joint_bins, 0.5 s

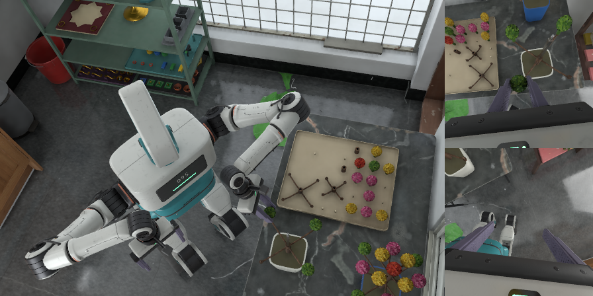R joints 147 50 -106 118 -45 98 -113, 300 -199 329, 0 0 -100, 0 -100 0, 128. L joints 124 34 -101 126 -84 94 -57, 398 163 224, 35 24 -91, 57 -82 1, 40. Torso joints 247. Base. Camera 865 -186 1671, -47 23 -85, 63 76 -14

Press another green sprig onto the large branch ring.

128 128 128 128 128 128 128 255 123 127 124 132 120 125 136 2 128 128 128 128
